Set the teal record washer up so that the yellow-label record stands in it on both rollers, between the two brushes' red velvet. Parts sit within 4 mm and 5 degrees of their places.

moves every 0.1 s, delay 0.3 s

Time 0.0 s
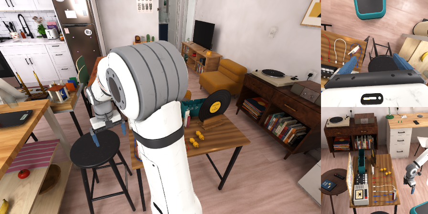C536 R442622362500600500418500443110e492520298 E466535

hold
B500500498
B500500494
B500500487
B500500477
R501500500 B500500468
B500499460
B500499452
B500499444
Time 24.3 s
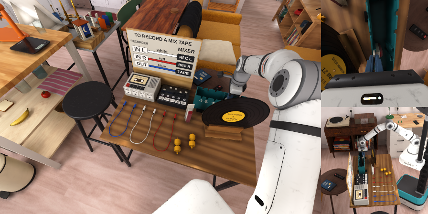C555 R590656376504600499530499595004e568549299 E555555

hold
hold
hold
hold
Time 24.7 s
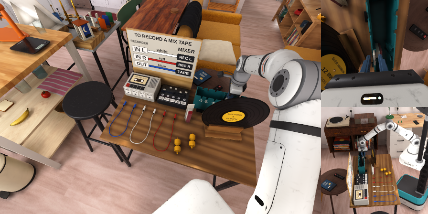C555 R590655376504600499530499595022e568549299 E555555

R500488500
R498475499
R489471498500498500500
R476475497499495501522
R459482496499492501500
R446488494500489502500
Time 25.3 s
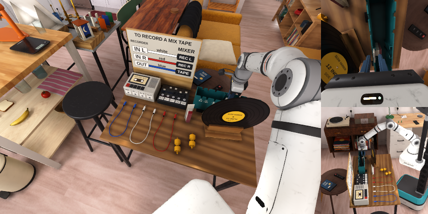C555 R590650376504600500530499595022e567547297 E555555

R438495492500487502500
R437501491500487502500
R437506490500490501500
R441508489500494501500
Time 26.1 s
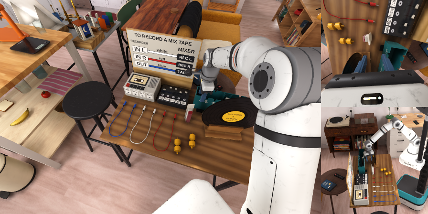C555 R546644369501600500503500600044e547537290 E555555

R500506500
hold
hold
hold
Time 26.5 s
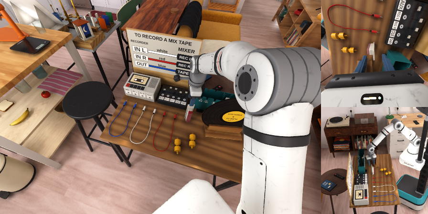C555 R536649367500600500502500600044e542538291 E555555

R504506498
R506513497500501500480
R505519498
R501522499500500500500
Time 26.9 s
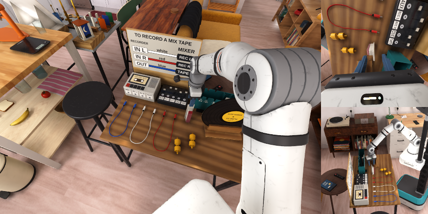C555 R536650367500600500503500600044e542538291 E555555

R500519499
R500512500
R500506500
hold
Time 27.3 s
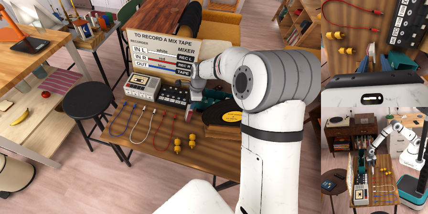C555 R538658366500600500503500600030e543541294 E555555

hold
R500499500500500500476
hold
R500500500
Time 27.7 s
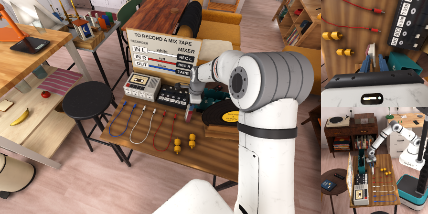C555 R538661366500600500503500600024e543542295 E555555

hold
hold
hold
hold
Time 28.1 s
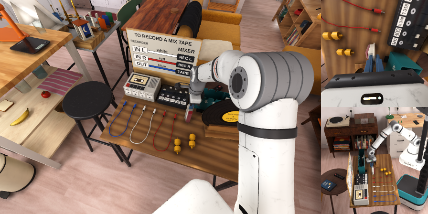C555 R538661366500600500503500600005e543542296 E555555

hold
R501486500
R503472501
R513458505500501500500
R524451510500503500500
R534450514500505500500
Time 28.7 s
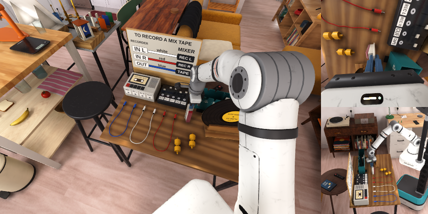C555 R538659366500600500503500600004e543541294 E555555

R540452517500506500500
R544456520500507500500
R546460522500508499500
R548465526500508499500
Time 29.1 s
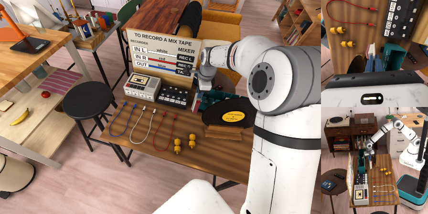C555 R548639370500600500507500600004e548535289 E555555

R550471528500508500500
R554487525500507500500
R556503520500506499500
R548518512500505499500
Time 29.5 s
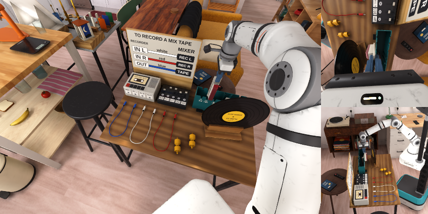C555 R568621380500600500518500598004e557538291 E555555

R537525505
R520522501501501500500
R506514500
R500507500
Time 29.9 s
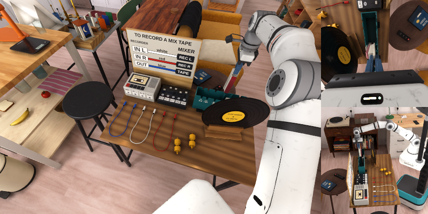C555 R590621389500600499528501596004e568551300 E555555

hold
hold
hold
R499500500
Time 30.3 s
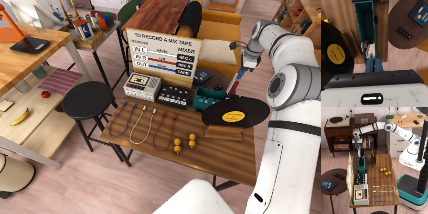C555 R596627390500600500529500596004e571554301 E555555

R499502500
R499504500
R499505500
R499505500
R500504500
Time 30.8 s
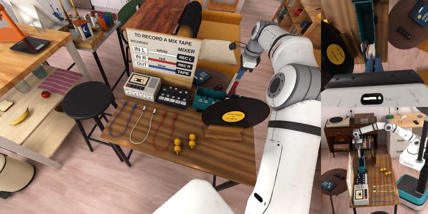C555 R596628390500600500529500596004e571554301 E555555

R500504500
R500504499
R500503499
hold
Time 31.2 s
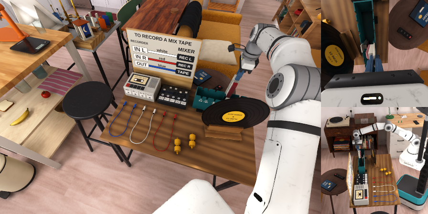C555 R595630390500600500529500596004e571555302 E555555

R500500500
hold
hold
R499511500499500499500
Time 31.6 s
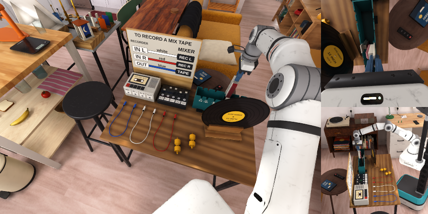C555 R595632390500600500529500596004e571555302 E555555

R499524501
R499536501
R500541500
R500540500
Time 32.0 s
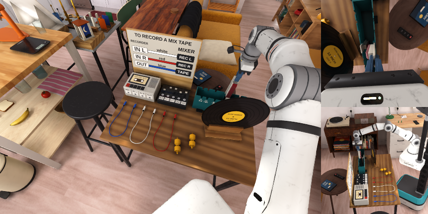C555 R595634390501600500529500596004e571556302 E555555

R499536500
R499526500
R499516500
R499507500
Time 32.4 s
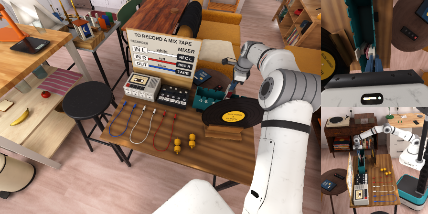C555 R595650390501600499529501596004e571562306 E555555

hold
hold
hold
R499499500501500500518
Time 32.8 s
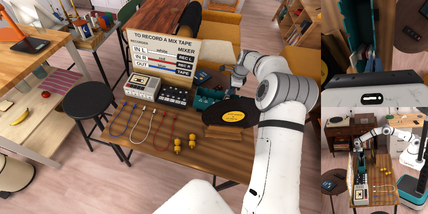C555 R595659390501600499529500596004e572565307 E555555

hold
hold
hold
hold
hold
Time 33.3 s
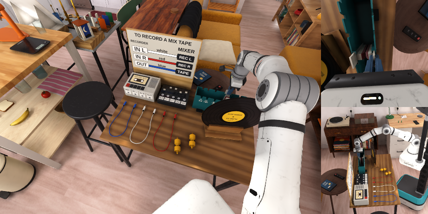C555 R595659390501600500529500596009e572564307 E555555

R500500500
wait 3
R500487500
R498474500500499500500
R488469497500495500500
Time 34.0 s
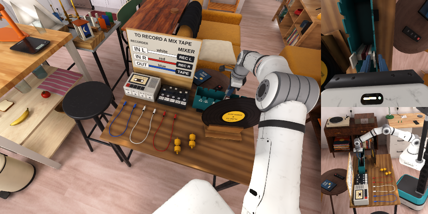C555 R595659390501600500529500596022e572564307 E555555

R475473494499489500532
R459481491499481500500
R445489487500475500500
R438496483500471500500
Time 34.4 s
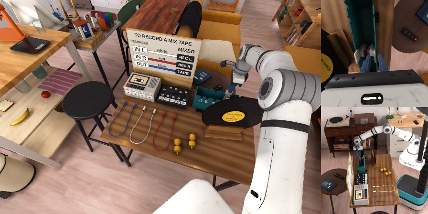C555 R593650390501600500526500597022e570560305 E555555

R438501480499468501500
R440506476499466501500
R442509473499464501500
R444511468500464501500
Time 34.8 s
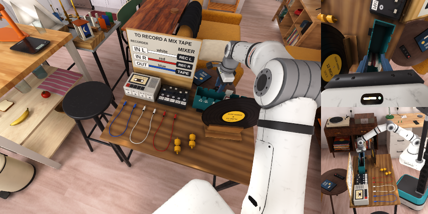C555 R571645384501600500490500600042e559548300 E555555

R448514464500464501500
R454518458499464500500
R460521454499465500500
R466523450500468501500
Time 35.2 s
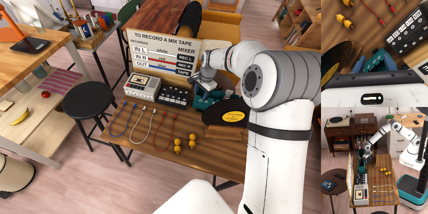C555 R546648372501600500441500581054e547540293 E555555

R472525448500470501500
R477528447499473501500
R481530448499478500500
R486531455500487500500
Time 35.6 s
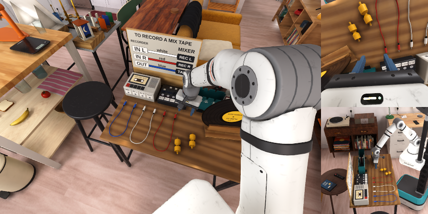C555 R528658352501600500408500540054e538534286 E555555

R491530466500495501500
R496524481
R499515494
R499507499
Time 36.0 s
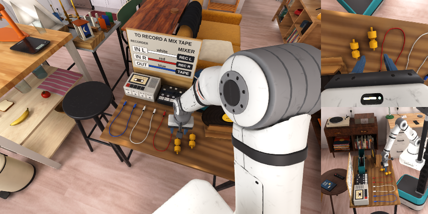C555 R519671330501600501400500508054e531532283 E555555

hold
hold
hold
R504506500
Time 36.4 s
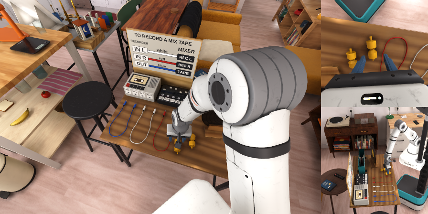C555 R518678325500600500400500507054e529535286 E555555

R507514499500500500492
R505520499
R501522499
R500519500
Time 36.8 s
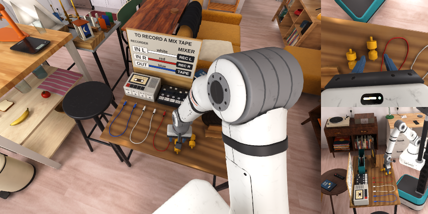C555 R519680325500600500400500507054e529536287 E555555

R500513500
R500507500
R500502500
hold
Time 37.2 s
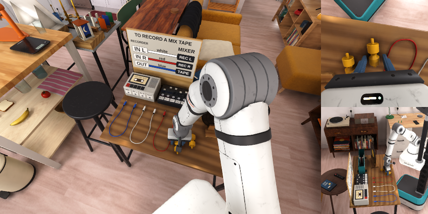C555 R520689325500600500400500507046e529542293 E555555

R500499500500500500460
R500500500500500500460
R500500500500500500460
R500500500500500500460
R500499500500500500467
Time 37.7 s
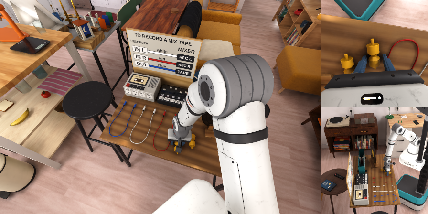C555 R520690325500600500400500507046e528544294 E555555

hold
hold
hold
hold
hold
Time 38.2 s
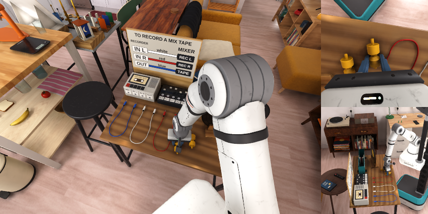C555 R520690325500600500400500507031e528543294 E555555

R500489500
R501476502
R502465512500501500500
R504461525500503499500
R507462537500504499500
R510465545500504500500
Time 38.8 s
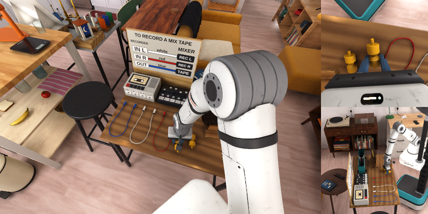C555 R520685325500600500400500507031e529540291 E555555

R514470549500504500500
R517474550500504500500
R520476550500504500500
R524478550500505500500
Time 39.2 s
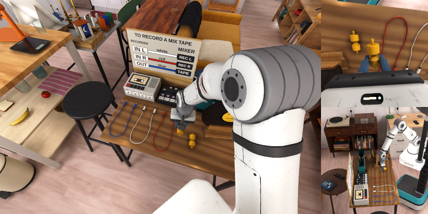C555 R523667343500600500401500513031e534534286 E555555

R528481548500505500500
R531484547501504500500
R535487546501504499500
R537490545500504499500
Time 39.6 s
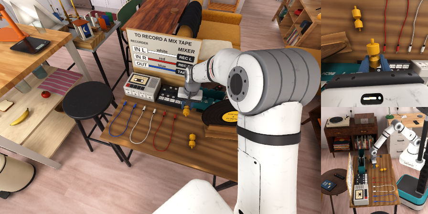C555 R531657362500600499402500519031e540539292 E555555

R538495542500504500500
R537501538501503500500
R530506529501502500500
R521510519501502500500
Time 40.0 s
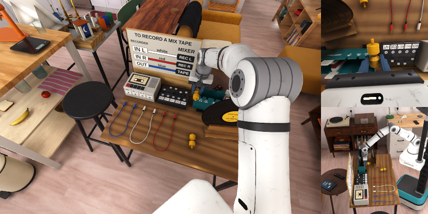C555 R548651385500600499403500526031e547549301 E555555

R511511509
R503509503
hold
R499501499
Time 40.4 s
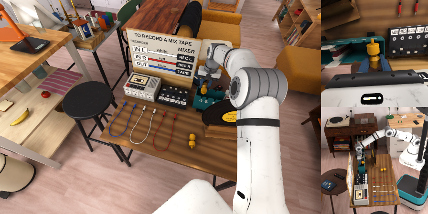C555 R560654396500600500404500529031e554562309 E555555

hold
hold
R498505500500501500500
R498511499
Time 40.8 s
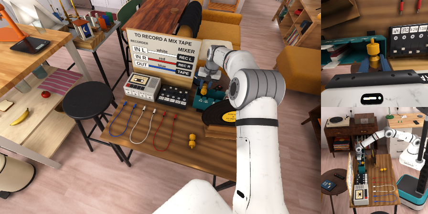C555 R560656396500600500404500529031e554563310 E555555

R498515499501501500500
R499514500
R500513500500500500500
R500512500
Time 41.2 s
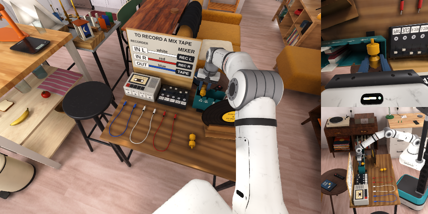C555 R560659396500600500405500530031e554564310 E555555

R500507500
hold
hold
R500500500500500500510
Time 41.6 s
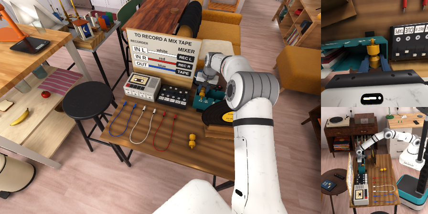C555 R560665396500600501405500530031e554567311 E555555

R500500500500500500509
hold
hold
hold
hold
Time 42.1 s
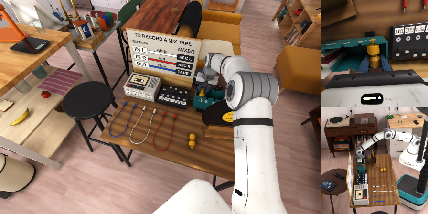C555 R560665396500600501405500530037e554567312 E555555

R500488500
R500475499
R498463495
R494458489500499500515
R487462477500498500500
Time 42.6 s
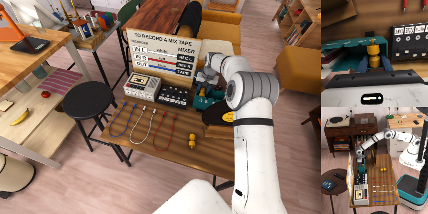C555 R560664396500600501405500530040e554566311 E555555

R480471465500498500500
R474480457499498500500
R470486453499498500500
R467490451499497500500
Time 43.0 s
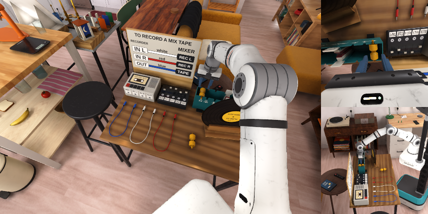C555 R557647391500600501404500529043e552553304 E555555

R467493449499497500500
R469498449500498500500
R471503449500498500500
R477511450499497500500
